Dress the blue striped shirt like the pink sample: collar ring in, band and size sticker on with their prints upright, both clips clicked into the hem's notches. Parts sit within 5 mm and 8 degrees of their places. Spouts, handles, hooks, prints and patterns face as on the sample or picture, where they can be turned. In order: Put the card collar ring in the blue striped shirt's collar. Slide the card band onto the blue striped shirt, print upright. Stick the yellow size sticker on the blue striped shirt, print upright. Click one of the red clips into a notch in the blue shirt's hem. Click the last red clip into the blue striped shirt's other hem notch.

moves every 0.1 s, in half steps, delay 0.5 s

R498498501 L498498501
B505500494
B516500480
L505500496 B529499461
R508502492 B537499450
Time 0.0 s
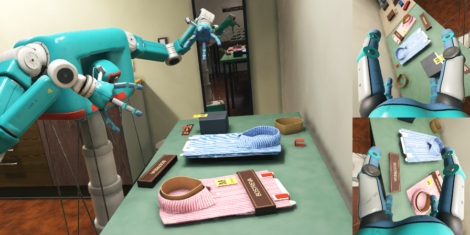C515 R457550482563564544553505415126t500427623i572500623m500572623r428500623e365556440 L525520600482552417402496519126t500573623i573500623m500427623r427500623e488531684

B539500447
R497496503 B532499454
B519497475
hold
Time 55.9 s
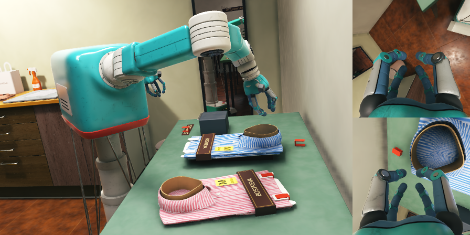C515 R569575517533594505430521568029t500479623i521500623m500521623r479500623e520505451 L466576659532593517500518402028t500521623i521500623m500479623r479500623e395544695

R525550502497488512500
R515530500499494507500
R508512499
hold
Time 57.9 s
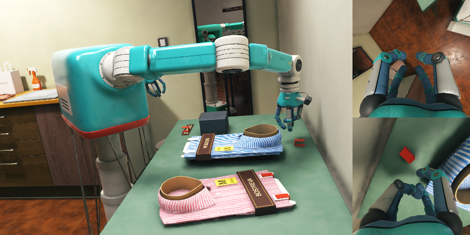C515 R589594522500600500409500541000t500519596i522500623m500522623r479500623e536521477 L466577659532593517500518402028t500521623i521500623m500479623r479500623e395544695

R506514480
R507522475
R507526477499500498500
R504528485t500500501
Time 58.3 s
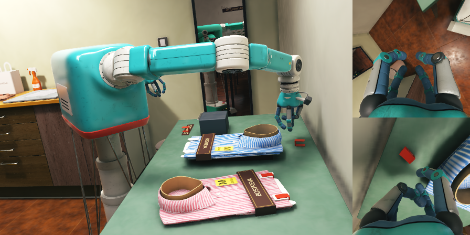C515 R589594522500600500409500541000t500523586i522500623m500522623r479500623e536521477 L466577659532593517500518402028t500521623i521500623m500479623r479500623e395544695

R500524491
R498520496
R499514498t500500501
R500506500
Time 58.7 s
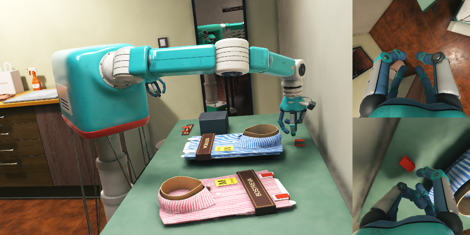C515 R591599517500600500409500541000t500523583i522500623m500522623r479500623e535524476 L466577659532593517500518402028t500521623i521500623m500479623r479500623e395544695

hold
hold
hold
Ri494500500r506500500
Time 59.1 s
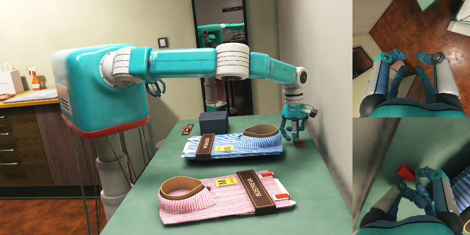C515 R591604516500600500409500541000t500523584i522500623m500522623r479500623e535527476 L466577659532593517500518402028t500521623i521500623m500479623r479500623e395544695

hold
Ri494500500r506500500
Ri495500500r505500500
hold
hold
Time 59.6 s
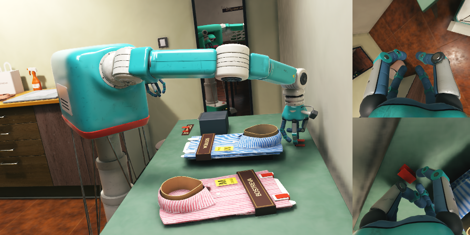C515 R592604516501600500409501541000t500523585i522500623m500522623r479500623e535527477 L466577659532593517500518402028t500521623i521500623m500479623r479500623e395544695

Ri497500499r502500499
Ri496500498r504500498
Ri495500498r505500498
Ri494500497r505500497
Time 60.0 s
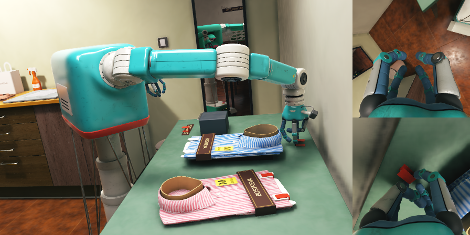C515 R592604516501600500409501541000t500523585i515500624m500522623r485500624e535527477 L466577659532593517500518402028t500521623i521500623m500479623r479500623e395544695

Ri493500497r506500497
Ri492500497r507500497
R497494499
R498478501
R498460510501500493500
R497450538507500475500
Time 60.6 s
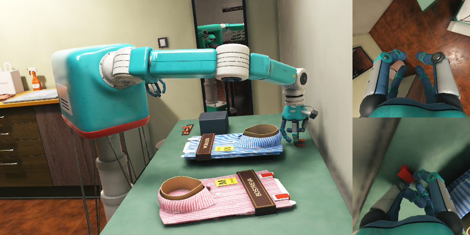C515 R592604516501600500409501541000t500523585i514500623m500522623r486500623e535527477 L466577659532593517500518402028t500521623i521500623m500479623r479500623e395544695

R490446568513500459500
R472448586515500459500
R456456594515498465500
R440466592516498476500
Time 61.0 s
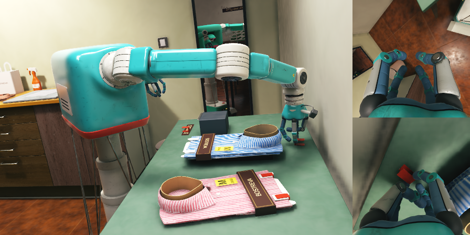C515 R591602516500600500409500541000t500523585i513500623m500522623r486500623e535526476 L467577659532593517500518402028t500521623i521500623m500479623r479500623e395544695

R428472586513500485500e505486515
R421476578510500493500e507490521 Le502504499
R415478576511498500500
R414480573511498504500
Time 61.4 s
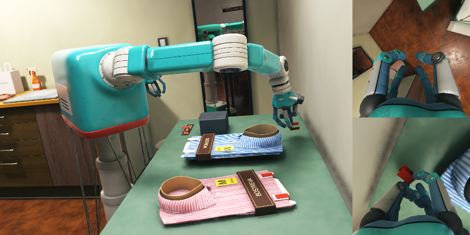C515 R589592529525597507411520542000t500523585i513500623m500522623r486500623e533519471 L466577659532593517500518402028t500521623i521500623m500479623r479500623e395544695

R411484567508498508500
R410482568508498508500
R408482569508498508500
R410482568508498509500
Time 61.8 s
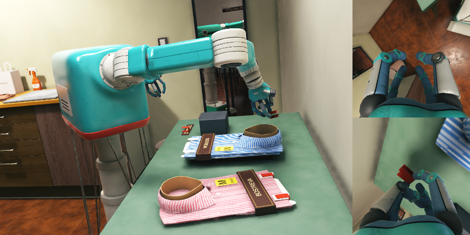C515 R575586548537591516414527543000t500523585i513500623m500522623r486500623e534517473 L466577659532593517500518402028t500521623i521500623m500479623r479500623e396545695

R409484566508498509500
R406484560508498509500e506502565
R404482559508496509500
R401482554507496510500
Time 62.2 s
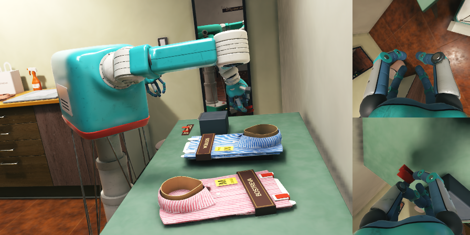C515 R555582564533592523412521543000t500523585i513500623m500522623r486500623e537518481 L466577659532593517500518402028t500521623i521500623m500479623r479500623e395545695

R399482548507498510500
R396484541506498508500
R393482536507498510500
R397482525505498511500
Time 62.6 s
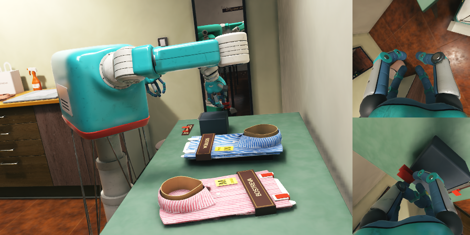C515 R535579579526592529411512543000t500523585i513500623m500522623r486500623e539519494 L466577659532593517500518402028t500521623i521500623m500479623r479500623e395545695

R406486515502498510500
R427488508503498507500
R451490502502498505500
R476494500
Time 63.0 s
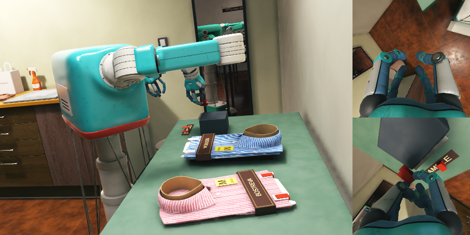C515 R512576590519592534409504541000t500523585i513500623m500522623r486500623e538520509 L466577659532593517500518402028t500521623i521500623m500479623r479500623e395545695

R493498499
hold
hold
B499500501
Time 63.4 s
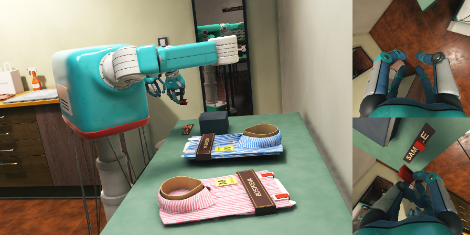C515 R492573594512592537409496540000t500523585i513500623m500522623r486500623e536521522 L466577659532593517500518402028t500521623i521500623m500479623r479500623e395545695

B492500509
B478499525
R492494497 B464499543
R488492497 L487494495 B453499555
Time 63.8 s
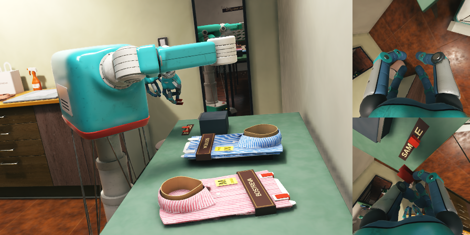C515 R489573594511592537408495540000t500523585i513500623m500522623r486500623e535522524 L466577659532593517500518402028t500521623i521500623m500479623r479500623e395545695

R495496498 B447500566
B445501573
R501500502 L501498502 B449501575
B456502572
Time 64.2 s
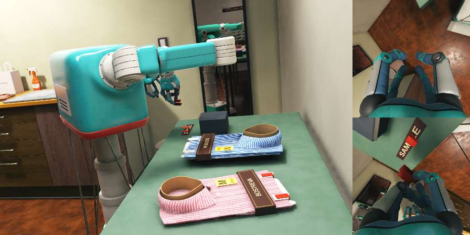C515 R486573594509592537407494537000t500523585i513500623m500522623r486500623e532522525 L461577659531593518503518402028t500521623i521500623m500479623r479500623e387545691

B469504560
B483504547
R503500503 L503500503 B493503526
L504498500 B494503498
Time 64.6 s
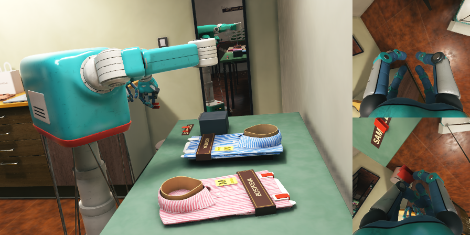C515 R458573588504592539403495522000t500523585i513500623m500522623r486500623e514522528 L423577648529593523518518403028t500521623i521500623m500479623r479500623e342545667

R505496496 B491504475
L499496494 B488504459
B486502449
R500500500 B485500441
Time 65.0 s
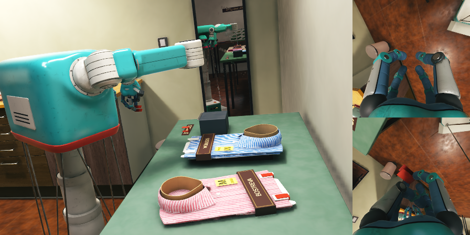C515 R443573588500592539401495511000t500523585i513500623m500522623r486500623e508522535 L402577643526593526529518406028t500521623i521500623m500479623r479500623e323545656

R502500499 L503498501 B484499432
B484498427
B485495427
R502498499500502500500 L502498499 B485493426
